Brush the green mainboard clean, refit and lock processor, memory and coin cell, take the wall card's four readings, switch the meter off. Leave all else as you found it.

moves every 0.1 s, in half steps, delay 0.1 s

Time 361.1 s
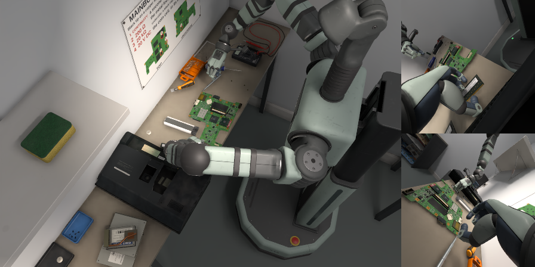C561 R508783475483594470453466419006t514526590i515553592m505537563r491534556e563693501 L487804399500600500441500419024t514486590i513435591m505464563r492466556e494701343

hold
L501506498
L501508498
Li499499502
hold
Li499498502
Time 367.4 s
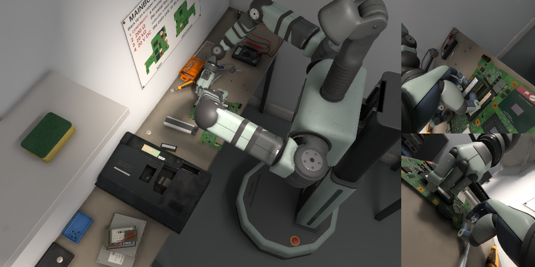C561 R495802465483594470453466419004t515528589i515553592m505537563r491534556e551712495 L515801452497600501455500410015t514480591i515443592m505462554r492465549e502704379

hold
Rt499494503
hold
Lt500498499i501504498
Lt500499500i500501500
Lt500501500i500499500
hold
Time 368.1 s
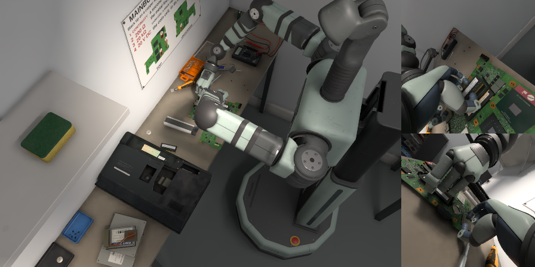C561 R495802465483594470453466419005t514527590i515553592m505537563r491534556e551712495 L515802452497600502455500410015t514480591i515443592m505462554r492465549e502705379

Rt500495503 Lt500502500i500499500
R504506499 Lt499503500i499496500m500501503r500501502
Lt499503500i499495500m500500505r500501504
Lt500502500m500500505r500501505
Rt500494503 Lm500500505r500500504
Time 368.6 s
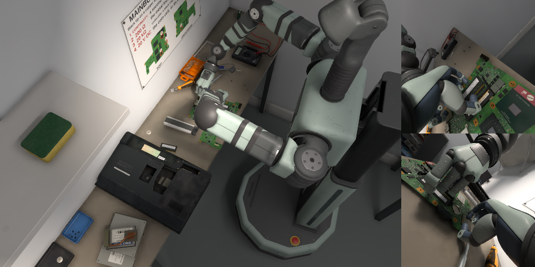C561 R495802465483594470453466419005t514527590i515553592m505537563r491534556e551712495 L515802452497600502455500410020t513483591i514438592m505463557r492466551e502705379

Lm500501504r500500503
hold
Rt500495503
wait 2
L499482498
L499470498
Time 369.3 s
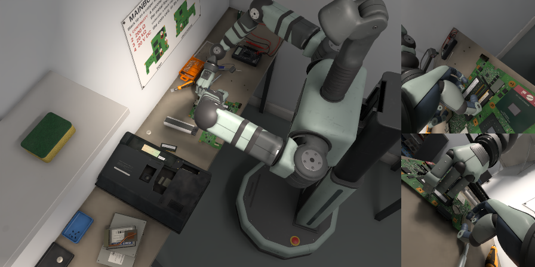C561 R495802465483594470453466419006t514526590i515553592m505537563r491534556e551712495 L515802452497600502455500410021t514484591i514437592m505464562r492466555e502705379

L501474498
hold
Rt501496502
hold
L499498498499500498500t500501500i500499500
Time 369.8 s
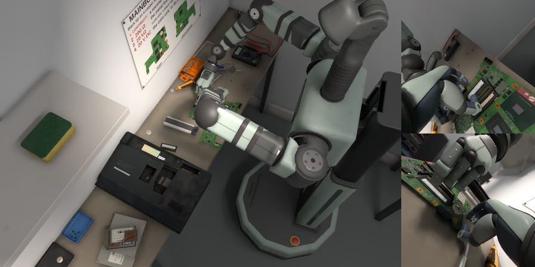C561 R495802465483594470453466419005t515527590i515553592m505537563r491534556e551712495 L515797452497600502455500411021t514484591i514437592m505464562r492466555e503701378

Rt500496502 L493494489497498497500t499505500i500496500
L489490480493494496500t499508501i499492501
Rt500496501 L491492484t499510505i499490505
L498496492t499510508i499490508
L501498498t500507507
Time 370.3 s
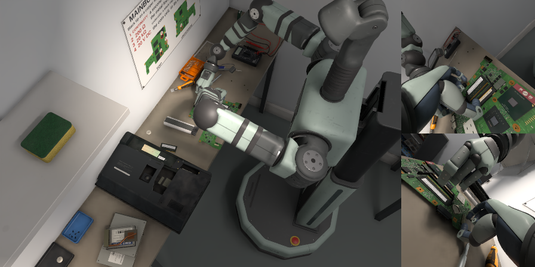C561 R495802465483594471453466419006t515526589i515553592m505537563r491534556e551712495 L514796450499600498458498409035t513493594i513428595m505464562r492466555e502700376

Li500497503
Rt499497501
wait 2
L501510498
Rt500497501 L501518498
L501524498
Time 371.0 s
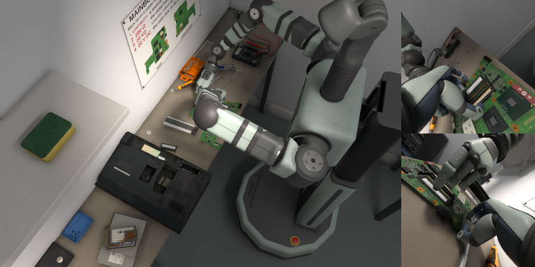C561 R495802465483594471453466419006t514526588i515553592m505537563r491534556e551712495 L514797449499600498458498409042t513498600i512423600m505464562r492466555e502700376

L499522498
Rt500498501
L499504498
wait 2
Lt500498498i500502498
Lt500495494i500505494
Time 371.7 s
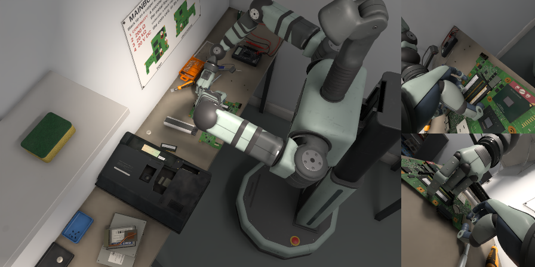C561 R495802465483594471453466419006t514526588i515553592m505537563r491534556e551713495 L514801450499600499458499409042t513498600i513423600m505464562r492466555e502703377

Rt500497501 L501500498
Lt500496495i500498502
Lt500497496i500496504
Lt500497497
L499498498t500495498
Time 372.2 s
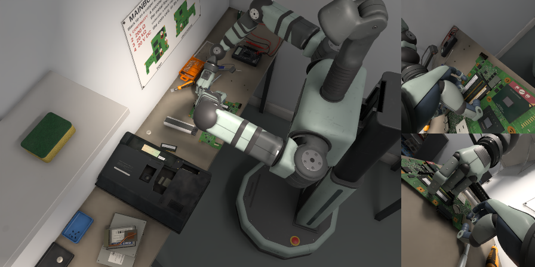C561 R495802465483594471453466419006t514526587i515553592m505537563r491534556e551712495 L514801450499600498458498409035t513492592i513424599m505464562r492466555e502703378

Lt500495499
Lt500495499
Lt501495500
Lt501496500
hold
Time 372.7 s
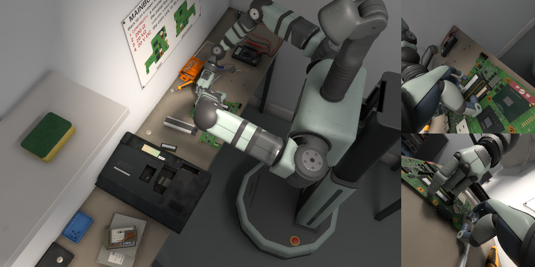C561 R495802465483594471453466419006t514526587i515553592m505537563r491534556e551712495 L514801450499600498458498409028t513485590i513424599m505464562r492466555e502703377

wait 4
Lt499503500i500504500
Lt499500500i500507500m500500498r500500498
Lt500497499i501510500m500500497
Lr500500497
Lm500500497
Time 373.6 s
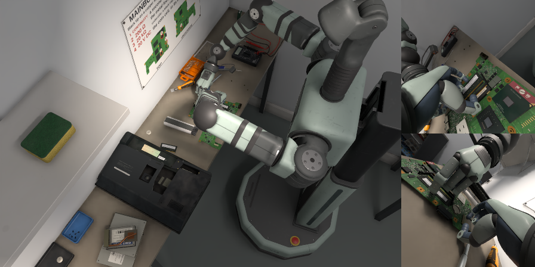C561 R495802465483594471453466419006t514526587i515553592m505537563r491534556e551712495 L514801450499600498458498409022t513482590i513432599m505464560r492466553e502703377

Lm500500497r500500498
Li500500499r500500498
Rt501497502 Lt500504501i499493496m500500505r500500504
Lt500501501i499495494
Lt500498501i499497494
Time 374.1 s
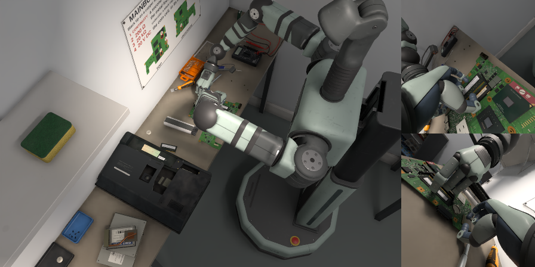C561 R495802465483594471453466419006t515526587i515553592m505537563r491534556e551712495 L514801450499600498458498409022t514482590i513431596m505464560r492466553e502703377

Li500502496
Rt500497501 Li500504498
Li501504500
Lt501500500i501505500
Rt499498502 Lt500502500i500505500
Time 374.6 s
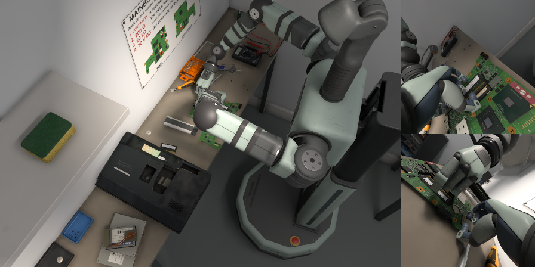C561 R495802465483594471453466419007t515525587i515553592m505537563r491534556e551712495 L514801450499600498458498409018t514479591i513434592m505464563r492466556e502703378

Lt500501500i500505500
Lt500499500i501505500
Li500505500
Lt500498500i500505500
Lt500498500i500505500
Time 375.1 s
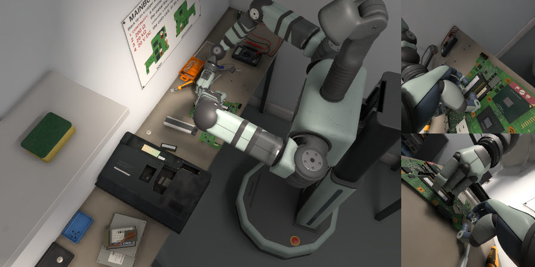C561 R495802465483594471453466419006t514526588i515553592m505537563r491534556e551712495 L514801450499600498458498409014t514479591i514442592m505464563r492466556e502703378

Rt500497501 Lt500498500i500505500
Lt501498500i501505500
Lt501498500i501505500
Lt500497500i500505500
Lt500497500i501505500
